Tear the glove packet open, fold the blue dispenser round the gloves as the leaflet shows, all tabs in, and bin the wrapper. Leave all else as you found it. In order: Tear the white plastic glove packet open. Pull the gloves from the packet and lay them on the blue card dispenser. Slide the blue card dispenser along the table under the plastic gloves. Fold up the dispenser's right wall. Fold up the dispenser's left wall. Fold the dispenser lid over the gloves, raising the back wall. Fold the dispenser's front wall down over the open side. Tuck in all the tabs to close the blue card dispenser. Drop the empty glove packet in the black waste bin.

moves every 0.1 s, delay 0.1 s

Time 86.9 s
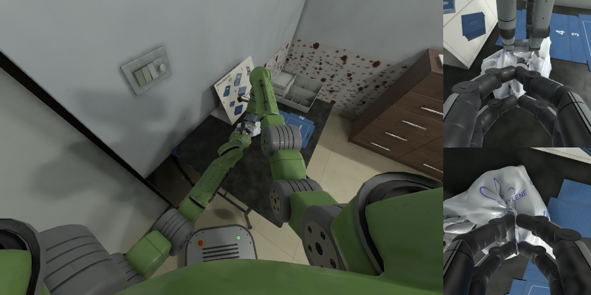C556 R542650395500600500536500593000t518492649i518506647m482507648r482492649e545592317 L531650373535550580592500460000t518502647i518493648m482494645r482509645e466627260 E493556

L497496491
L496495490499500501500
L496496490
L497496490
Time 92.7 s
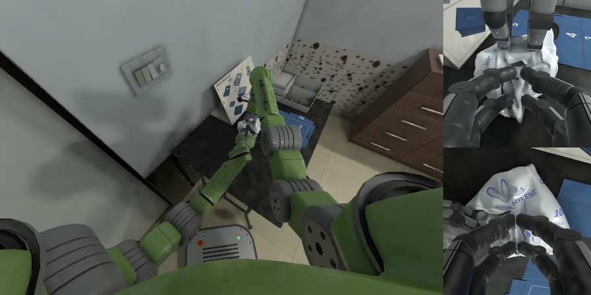C556 R542650395500600500536500593000t518492649i518506647m482507648r482492649e545592317 L537657379527545585595500470002t518510647i518492647m482488648r482512648e472627265 E493556

Lt500495500i500506500m500509499r500491499
Lt500494500i500506499m500504498r500496498
Lt500493499
L499498499t500494497i500509496m500512495r500488495
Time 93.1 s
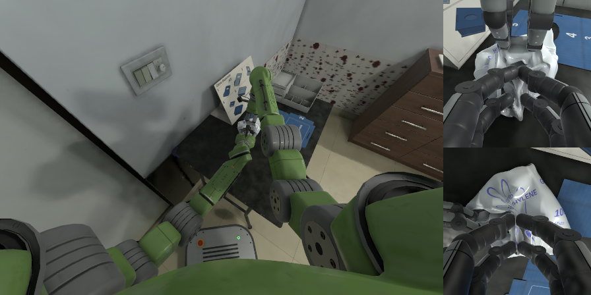C556 R542650395500600500536500593000t518492649i518506647m482507648r482492649e545592317 L537657379527545585595500470000t518507648i518494649m482489649r482511649e472627265 E493556

L498495496500501500500t500487493i500521489m500524490r500477490
L497491492499502500500t500479487i500532480m500534481r500466481
L496488490499503500500t500474484i500538473m500541474r500459474
L495488490499503500500t500475484m500541473
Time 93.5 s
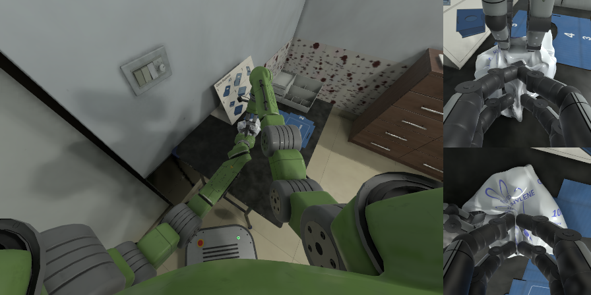C556 R542650395500600500536500593000t518492649i518506647m482507648r482492649e545592317 L536655378528546584595500468000t518505647i518495648m482490648r482510648e471627264 E493556

L495489489498503500500i500538473
L495489488498502501500
L495489488499502501500
L495490487499502501500m500540474
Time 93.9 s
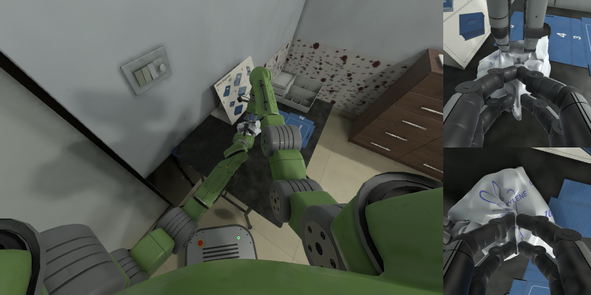C556 R542650395500600500536500593000t518492649i518506647m482507648r482492649e545592317 L534651373531548582593500465000t518504647i518495648m482491648r482510648e468627261 E493556

L494490487498502501500
L494490486
L494490486498501500500
L495491487498502501500m500540473
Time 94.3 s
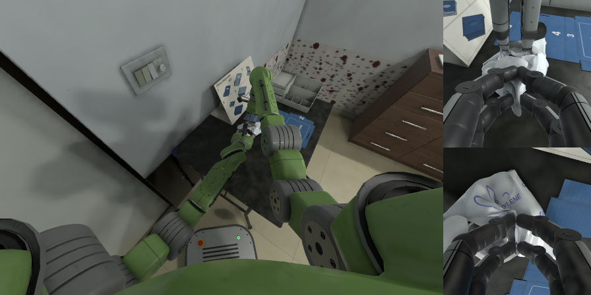C556 R542650394500600500536500593000t518492649i518506647m482507648r482492649e545592317 L532646368533549580592500462000t518504647i518495648m482490648r482509648e465627257 E493556

L496494492
L498498496499500500500
hold
hold
